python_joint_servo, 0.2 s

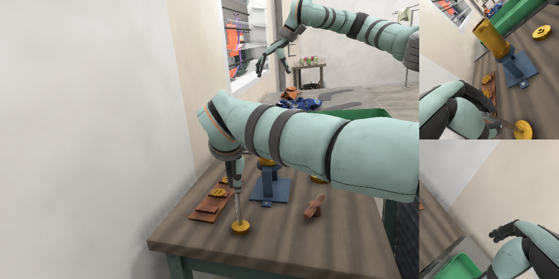R joints 108 91 -68 113 112 -91 78, 540 -277 294, 0 0 -100, 100 0 0, 81, tips 13 -10 103, 18 89 104, 3 90 105. L joints 76 65 -52 87 127 -75 -17, 592 203 113, 0 0 -100, -34 94 0, 15, tips 13 -28 102, 17 -53 104, 4 -57 104. Torso joints 150. Camera 459 694 391, 32 -89 -31, -95 -29 -14
right.servo_j([1.893, 1.581, -1.195, 1.979, 1.960, -1.594, 1.365])
right.gripper.move(0.081)
right.move_thumb(0.013, -0.010, 0.103)
right.move_index(0.018, 0.089, 0.104)
right.move_middle(0.003, 0.090, 0.105)
left.servo_j([1.319, 1.142, -0.915, 1.523, 2.211, -1.307, -0.291])
left.gripper.move(0.015)
left.move_thumb(0.013, -0.028, 0.102)
left.move_index(0.017, -0.053, 0.104)
left.move_middle(0.004, -0.057, 0.104)
torso.move(0.150)

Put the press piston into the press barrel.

left.gripper.move(0.028)
left.move_thumb(0.013, -0.019, 0.104)
left.move_index(0.018, -0.059, 0.105)
left.move_middle(0.003, -0.060, 0.105)
